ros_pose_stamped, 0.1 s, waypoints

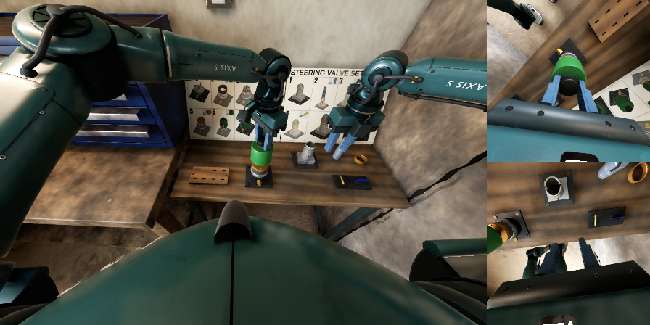R 431 -293 187, 0 1 -100, 1 -100 -1, 38. L 466 -80 183, 0 0 -100, 86 50 0, 33. Base. Head -3 51. Camera 105 -4 529, 63 -3 -77, -5 -100 0
right_pose: {position: {x: 0.4308, y: -0.2931, z: 0.1872}, orientation: {x: -1.000, y: -0.003, z: 0.001, w: 0.003}}
right_gripper: {position: 0.0381}
left_pose: {position: {x: 0.4655, y: -0.0797, z: 0.1832}, orientation: {x: -0.498, y: -0.867, z: 0.001, w: 0.002}}
left_gripper: {position: 0.0327}
base: {forward: 0.0000, left: 0.0000, turn_left: 0.000}
head: {pan: -0.046, tilt: 0.887}

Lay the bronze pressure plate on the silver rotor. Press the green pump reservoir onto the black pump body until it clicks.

right_pose: {position: {x: 0.4317, y: -0.2950, z: 0.1840}, orientation: {x: -1.000, y: -0.007, z: 0.000, w: 0.002}}
left_pose: {position: {x: 0.4653, y: -0.0794, z: 0.1792}, orientation: {x: -0.498, y: -0.867, z: -0.002, w: -0.002}}
left_gripper: {position: 0.0236}
base: {forward: -0.0002, left: 0.0001, turn_left: 0.000}
head: {pan: -0.048, tilt: 0.882}
